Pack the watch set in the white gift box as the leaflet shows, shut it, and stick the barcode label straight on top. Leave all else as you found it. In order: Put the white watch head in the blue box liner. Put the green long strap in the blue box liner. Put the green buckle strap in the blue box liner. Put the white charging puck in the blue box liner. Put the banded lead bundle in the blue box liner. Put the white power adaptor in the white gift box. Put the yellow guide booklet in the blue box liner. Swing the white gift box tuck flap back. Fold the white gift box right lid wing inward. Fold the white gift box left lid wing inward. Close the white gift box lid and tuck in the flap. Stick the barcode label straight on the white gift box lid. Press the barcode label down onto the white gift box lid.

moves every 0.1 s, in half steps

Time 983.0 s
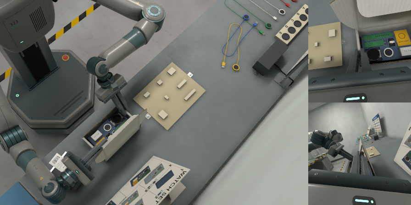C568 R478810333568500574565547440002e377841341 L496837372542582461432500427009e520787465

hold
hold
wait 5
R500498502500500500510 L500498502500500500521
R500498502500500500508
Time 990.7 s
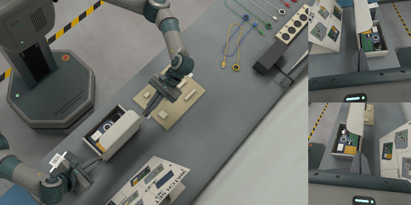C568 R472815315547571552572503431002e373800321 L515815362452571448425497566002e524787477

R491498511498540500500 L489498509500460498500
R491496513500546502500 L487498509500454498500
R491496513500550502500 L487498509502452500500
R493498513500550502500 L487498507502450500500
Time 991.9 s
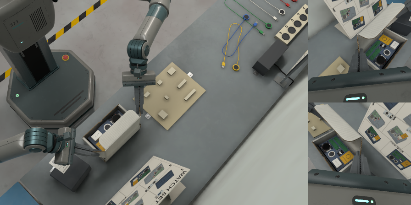C568 R470814321569572500499502400002e351811319 L510814364506572430401498490002e528779492

R501498514500550502500 L486498501502450500500
R501498514500552502500 L486498499502450500500
R503498514500552502500 L486498499502450500500
R503498514500552502500 L486498497502448500500
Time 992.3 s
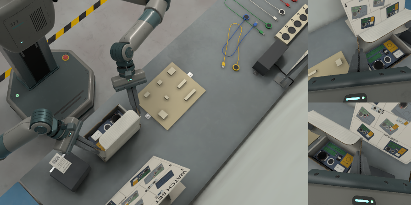C568 R470814323565572478466501406002e356811319 L507814364527572436409499459002e526777483

R503498514500550502500 L486498497502448500500
R505498512500550502500e567488512 L488498495502450500500
R505498512500546502500e563474510 L488498495502454500500
R503498510500540502500e550466504 L490498495502460500500
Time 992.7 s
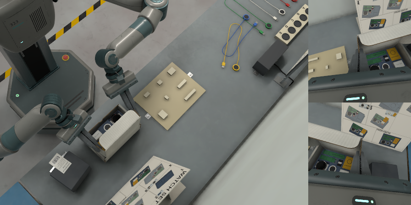C568 R471814325556573460442500419002e367810321 L505814362544573447423499436002e522775470

R503498508500530502500e536466501 L492498497500470500500
R501498506500520500500e520470498 L494498499500480500500
R500498504500512500500 L496500502500488500500
Re506480497 L498500502
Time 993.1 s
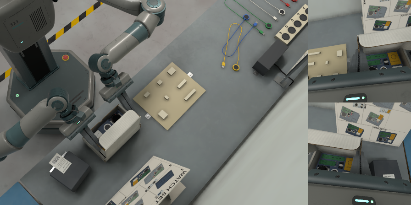C568 R472814326551573454433500425002e371804321 L505814362550572452431500428002e519774463

R498498502500504502500
hold
hold
hold
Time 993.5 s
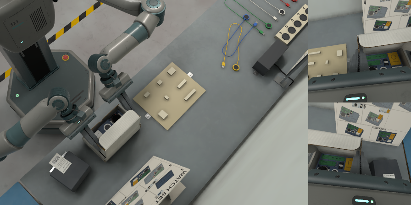C568 R472814326551573454433500426002e371803321 L505814362550572453431500427002e519774463

R498498502500502500530 L500498502500498500530
hold
hold
L498498502
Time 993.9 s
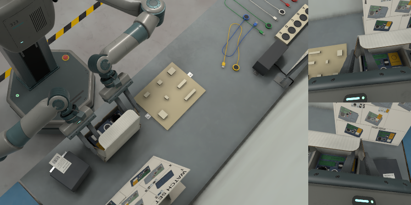C568 R471814326550573453432500427032e371803321 L505814362551573453432500427032e519774463

R500496504500498502500 L498498502500502500500
R498496500500486500500 L500498504500512500500
R494496497502474500500 L501498508500524502500
R490498495502464500500 L505498512500536502500
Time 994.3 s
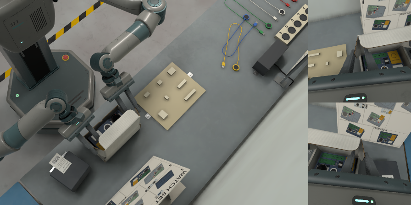C568 R471814325554573458438500421032e369803320 L505814362547573450427500432032e520774465

R488498495502456500500 L507496515500542502500e530508575
R484496495502454500500 L506496519500546502500e529508581
R478496494502452498500 L504496522500548502500e529510587
R472494494502452498500 L504496528500550502500e526512591
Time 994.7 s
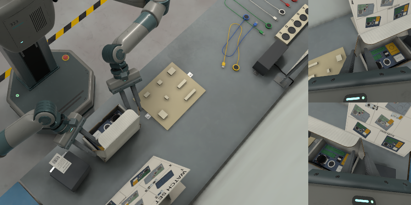C568 R469814324562574473460501408032e357804318 L506814365532573440412499452032e524775478

R468494493502450498500 L505494533498550502500e522514590
R465492491502452498500e448500497 L509494537498548502500e520512592
R463494487502452498500e428494494 L513494539498548502500
R468494479502452498500 L521496536500548502500
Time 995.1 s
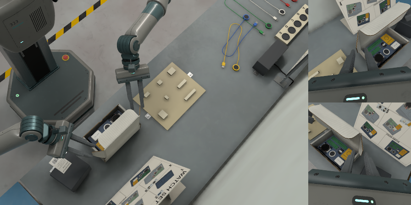C568 R464813323567574490483502402032e345804316 L507814370516573434403499475032e528777492

R473498470502452496500 L530498529498548502500
R481498464502452496500 L536498521498548502500
R487500461502452498500 L539500515498548502500
R497500464500452498500 L538500507498548502500
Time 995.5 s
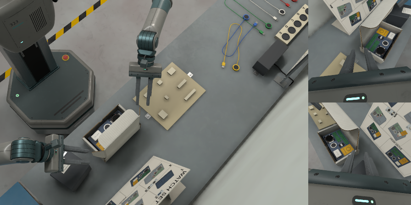C568 R460814316568573511513503401032e339803316 L513814374495573432400497504032e529779502

R505500468500450498500 L534500499498548502500
R512500473500450498500 L529500490498548502500
R516500475500452498500 L525500484498550502500
R520498480500452498500 L522498480498550502500
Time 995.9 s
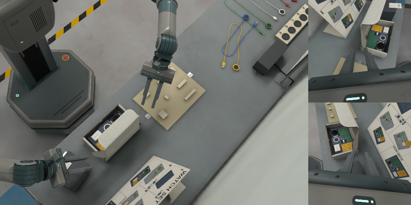C568 R462814311563572530540504408032e346802316 L519814372476572435405496531032e529782500

R523498484500452498500 L518498477498548500500
R531498491500452498500 L511498471498548500500
R536498499500454498500 L503498466498546500500
R534498503500462500500 L499498468498538500500
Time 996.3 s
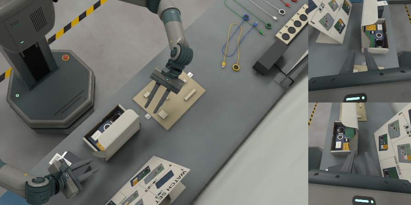C568 R468814309553571546563504422032e360798317 L521814367459571443417496555032e527785488

R526500506500472500500 L496498476498528500500
R516498505500482500500 L495498484498518500500
R508498505
L496498496500506500500
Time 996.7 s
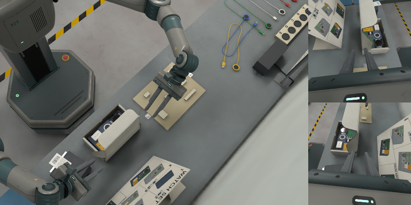C568 R470814310548571552571504429032e370795319 L521814364453571447423496564032e525785479

R502498502 L498498500500502500500
hold
hold
hold
R501498516496496496500 L488496501496504496500
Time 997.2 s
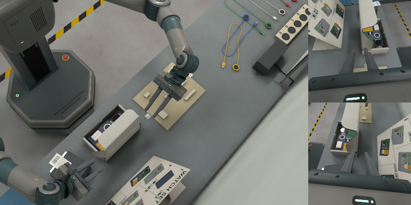C568 R471814310548571552571504429032e371794319 L521814364452571448423496564032e525785478

R502498526493492493500 L476496498493508493500
R503498532493492493500 L470496497493508493500
R503496530494494495500 L472496498494506495500
R504496528 L476498496
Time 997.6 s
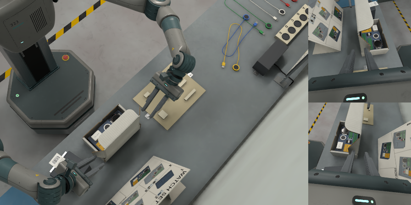C568 R471814314548571551573499432032e369796319 L517814364453571447426501567032e525785479

R504498526498498498500 L478498496
R504498524 L476500494
R504498524 L476498494
R506498525 L477498492
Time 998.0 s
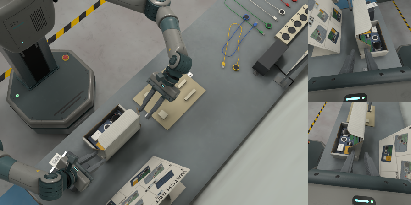C568 R472814317548571551574498432032e369797319 L514814363453571447426501568032e525786479

R510498525 L477498488
R514498525 L477498484e494496481
R516498527 L475498482e494494477
R520498528 L476498480
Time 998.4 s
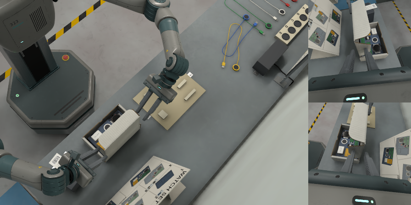C568 R474814320548571551574498432032e369798319 L511814361453571447426501568032e524785477

R521500530 L472500479
R521498530 L474498478
R518498528 L477496482
R512498521 L483496486
